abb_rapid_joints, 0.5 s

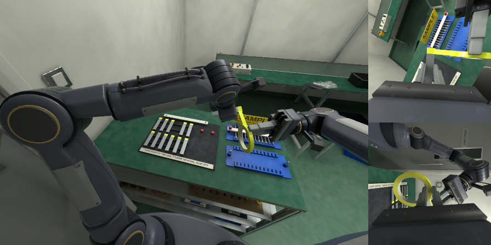R joints 29 22 27 91 48 99 154, 394 -123 309, -32 94 -11, -10 8 99, 12. L joints -17 19 41 89 -50 63 -9, 458 -43 325, 59 -24 -77, -79 -33 -51, 19. Torso joints 498. Base. Camera 52 19 635, 69 17 -70, 24 -97 0
T_ROB_R: MoveAbsJ [29.4,22.2,26.6,91.3,47.9,98.6,154.4], vmax, fine, tool0;
T_ROB_R: g_MoveTo 12.3;
T_ROB_L: MoveAbsJ [-16.8,19.4,40.6,89.5,-49.7,62.7,-8.9], vmax, fine, tool0;
T_ROB_L: g_MoveTo 18.8;
Set_torso [498.0];
Set_base [0.0,0.0,0.0];

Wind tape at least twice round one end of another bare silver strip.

T_ROB_R: MoveAbsJ [37.4,17.0,34.4,94.5,48.9,100.8,96.4], vmax, fine, tool0;
T_ROB_R: g_MoveTo 0.0;
T_ROB_L: MoveAbsJ [-16.9,19.5,40.6,89.3,-49.7,62.9,-8.9], vmax, fine, tool0;
T_ROB_L: g_MoveTo 0.0;
